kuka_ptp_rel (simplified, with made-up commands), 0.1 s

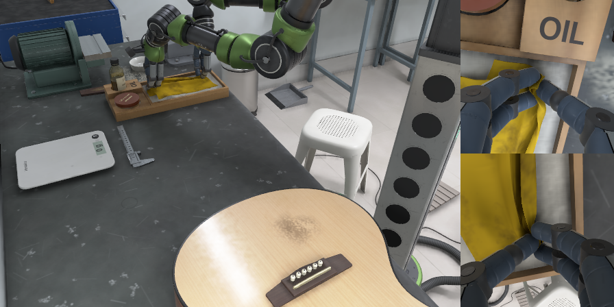R joints -26 32 58 30 -103 60, 574 62 45, 15 -1 -99, 83 -54 13, 0, tips 0 -7 145, 12 3 146, -12 3 147. L joints 0 15 81 17 -51 146, 662 206 45, 16 7 -98, 89 -44 12, 0, tips 0 7 146, 12 -7 147, -12 -6 146. Torso joints 732. Base. Camera -212 1029 650, 46 -66 -60, -82 -57 0

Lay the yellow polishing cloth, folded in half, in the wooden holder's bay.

R: PTP_REL {A1 0.04, A2 -0.08, A3 0.23, A4 -0.43, A5 0.30, A6 -0.21}
L: PTP_REL {A1 0.05, A2 -0.01, A3 -0.05, A4 0.52, A5 0.23, A6 -0.15}
